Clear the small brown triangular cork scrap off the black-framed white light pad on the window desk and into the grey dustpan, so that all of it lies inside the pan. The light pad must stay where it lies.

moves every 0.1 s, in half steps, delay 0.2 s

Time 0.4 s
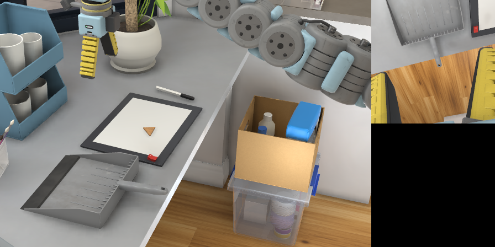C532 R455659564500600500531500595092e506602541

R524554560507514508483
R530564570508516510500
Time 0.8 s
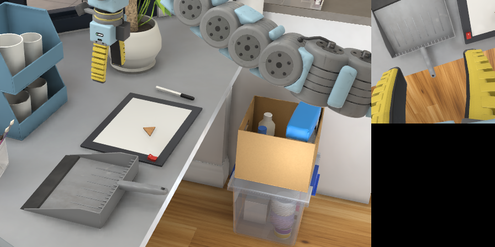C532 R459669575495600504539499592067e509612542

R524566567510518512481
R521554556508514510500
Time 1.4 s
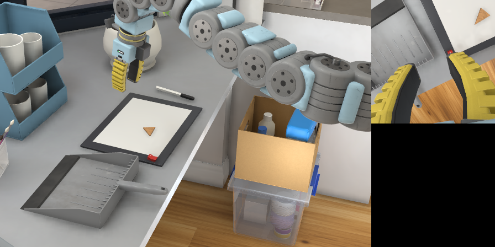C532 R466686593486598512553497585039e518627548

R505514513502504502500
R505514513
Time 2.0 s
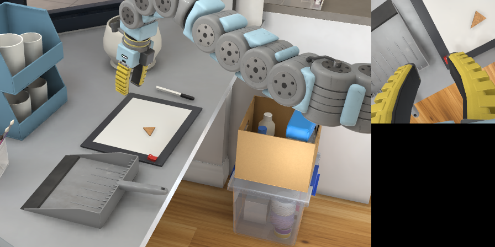C532 R468690597485598514557497582039e520629549

R506522518502504502500
R509524524503506505500e534614559
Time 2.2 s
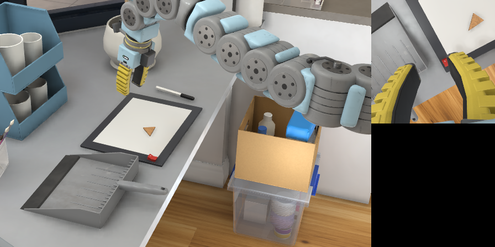C532 R468692599484597515558497582038e520630549

R511526523503506505500e539606564
R511534523503504505500e540590560
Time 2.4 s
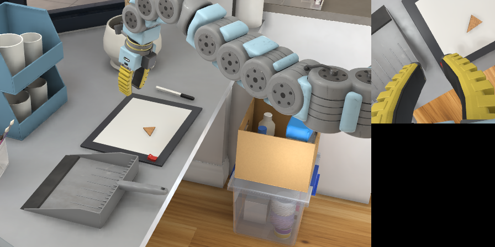C532 R469694601483597516560497580025e521635551

R513542525503504505485e539574554
R516554538503508505500e542566552
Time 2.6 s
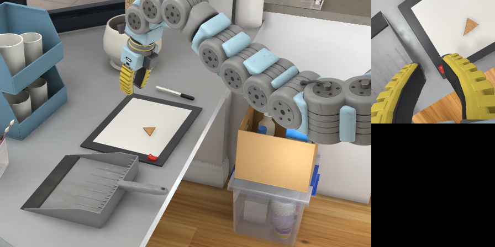C532 R470695604482597518562497579025e524643556

R515560552504512509485e541564556
R515564561506516511500e546570561
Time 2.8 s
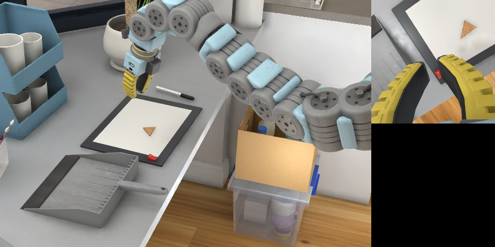C532 R471700607481596520563496577011e528651561

R517574563508516512500e548578560
R513578564508516512500e543582555
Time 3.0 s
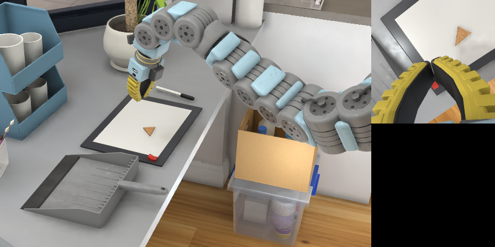C532 R473707613479595523567497574000e532658567

R509580559507518514500e530574539
R505576552506514511500e518556518
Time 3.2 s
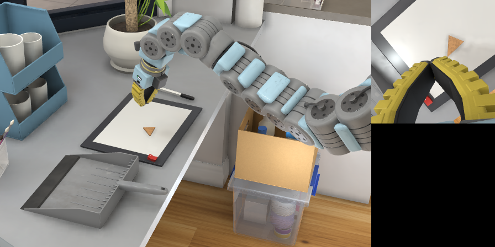C532 R475716620477593528572497569000e537667574

R499566541504508509500
R495552532
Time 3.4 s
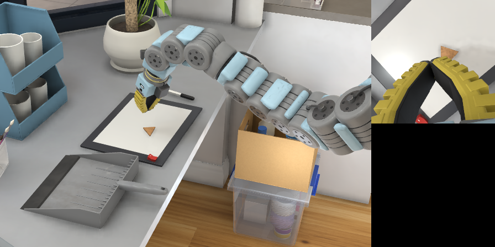C532 R476725627475592531576499565000e540675578

R495538521502502502500
R494522511
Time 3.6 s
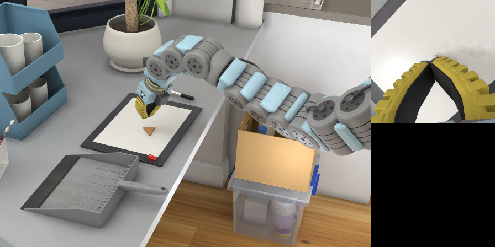C532 R476732631474591532578500563000e540679579

R497508505
hold
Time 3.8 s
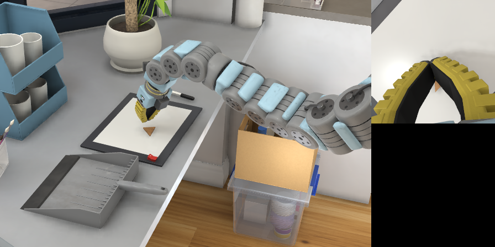C532 R475736632474591532578500562000e539680579

hold
hold
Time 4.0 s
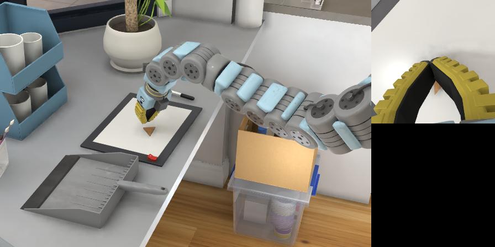C532 R475736633474591533578500562000e539681578

hold
hold
hold
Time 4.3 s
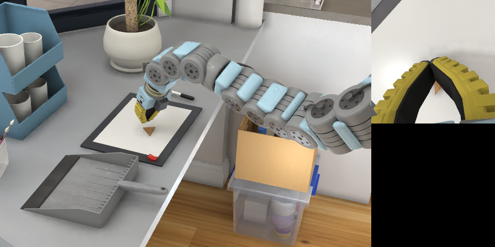C532 R475736633474591533578500562000e539681578

R498498502
hold
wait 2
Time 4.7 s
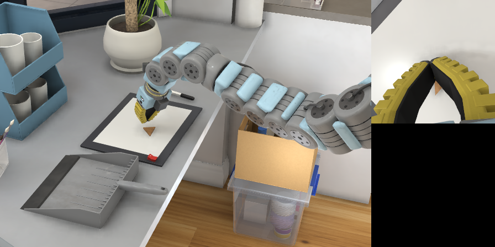C532 R475736633474591533578500562000e538681578

R500502500
R500506500
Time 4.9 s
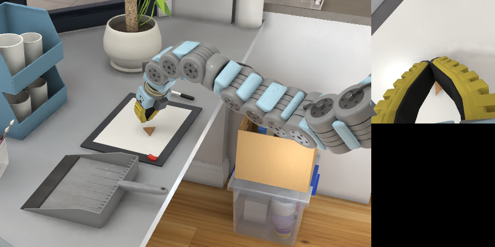C532 R475736633474591533578500562000e538681578

R500508500
R502510502
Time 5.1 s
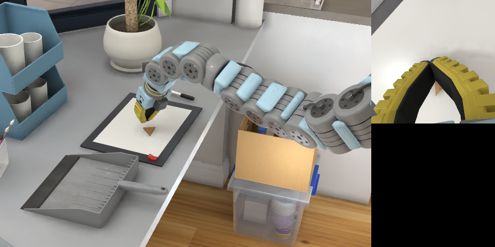C532 R474736633474591533578500562000e538681578

R500512502
R500512502
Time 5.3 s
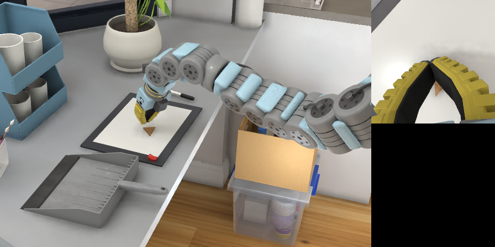C532 R475737633474591533578500562000e538681578

R500510500
R502512500
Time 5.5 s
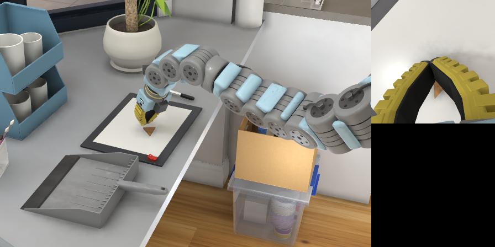C532 R474738633474591533578500562000e538682578

R502514500
R500512500
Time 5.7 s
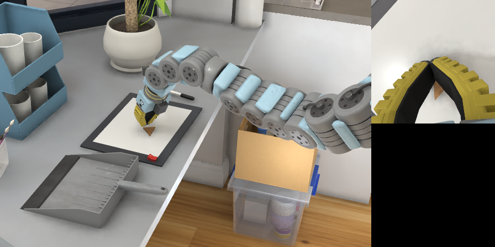C532 R474739633473591533578500562000e538682578

R500512498
R500512498
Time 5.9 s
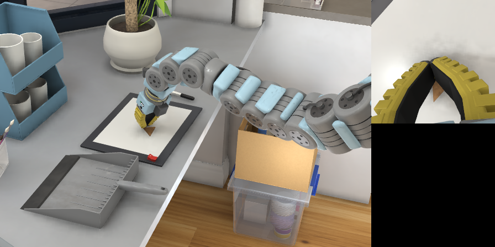C532 R475741634474591533578500562000e538683578

R500512500
R498510500
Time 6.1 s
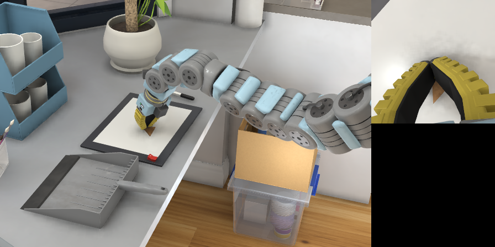C532 R475742633474591533578500562000e538683578

R500500500
hold
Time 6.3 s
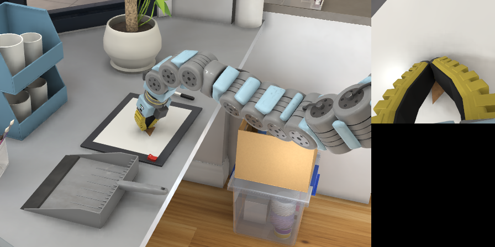C532 R475743633474591533578500562000e538684578

hold
hold
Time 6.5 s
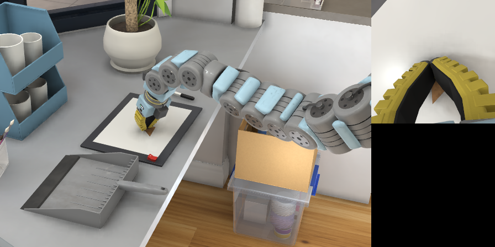C532 R475743633474591533578500562000e538684578

hold
hold
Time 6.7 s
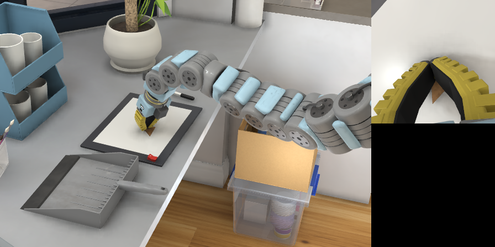C532 R475743633474591533578500562000e538684578

R500504500
R500508500
R506508499
R512508501
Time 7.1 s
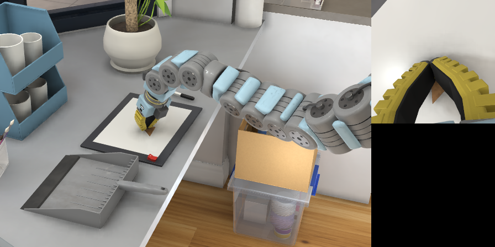C532 R475743633474591533578500562000e538684578

R522508503500502500500
R528508504
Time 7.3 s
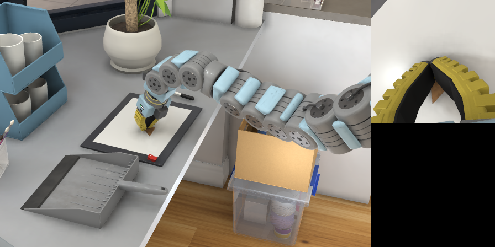C532 R475743633473591533578500562000e538684578

R532508503500502498500
R532508503500504500500
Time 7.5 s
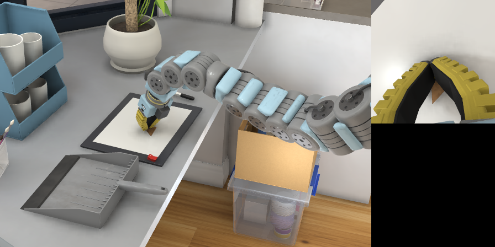C532 R476743634473590533578500562000e540685579

R532508505
R530508504498502500500
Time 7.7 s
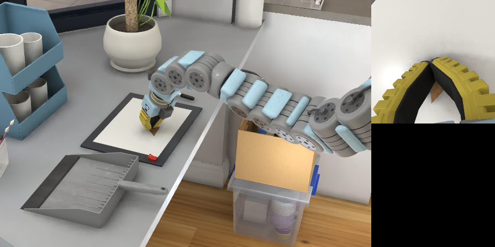C532 R479743634474590534579500562000e544686580

R530508504
R530508504500502500500
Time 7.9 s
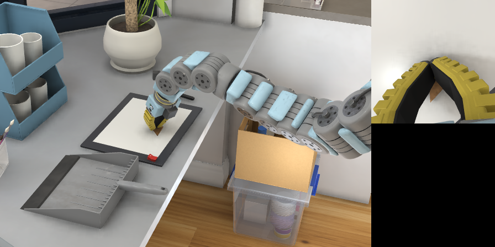C532 R482743634474590534580500560000e547688581

R526510504
R520510500498502498500
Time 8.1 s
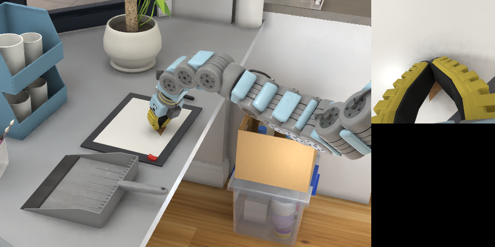C532 R484743634474590534580500560000e550688583

R514508501
hold
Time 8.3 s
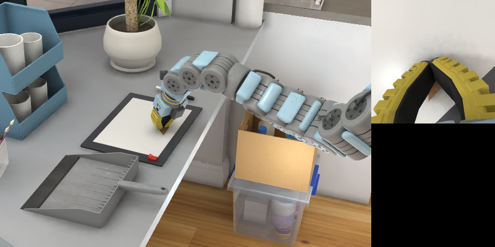C532 R487743635474590535580500560000e553689584

hold
hold
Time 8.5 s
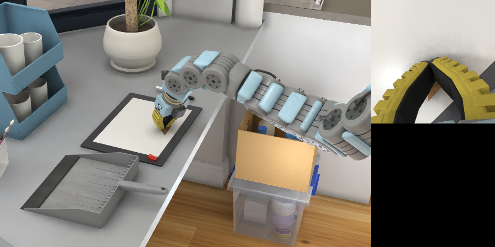C532 R488743635475590534581500559000e554689584

R510508500
R514508501
R520508500
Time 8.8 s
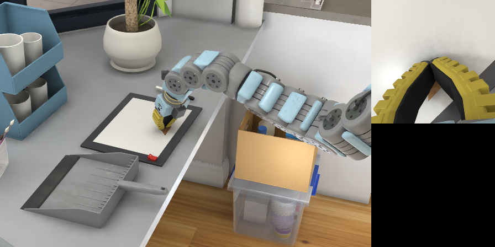C532 R488743635475591534581500559000e553689584

R522508501e524516513
R524510501e526520514
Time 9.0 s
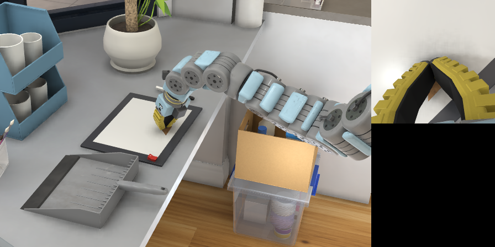C532 R488743635475591534581500559000e555689584

R522508503
R518508502
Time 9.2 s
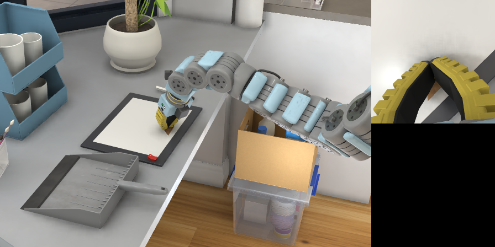C532 R490743635475591534581500559000e557690586

R516508503500502500500
R512498503
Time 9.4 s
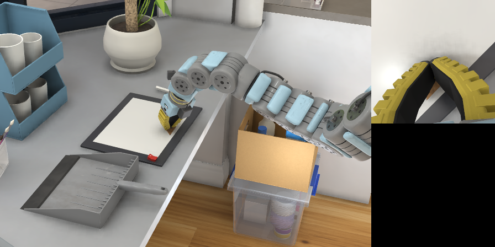C532 R492743635475590534581500559000e559691587

R506490501
R492484500
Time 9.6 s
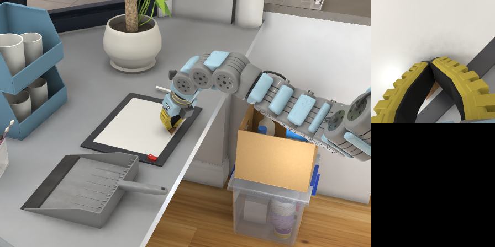C532 R493743635475590535581500559000e560692587

R480484500
R484490500
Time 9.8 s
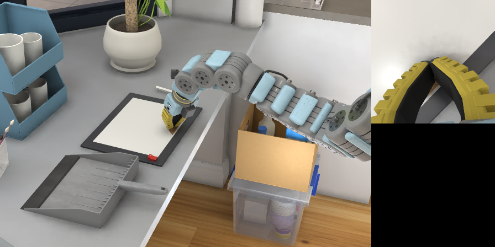C532 R494742635475590535581500558000e561691588

hold
hold
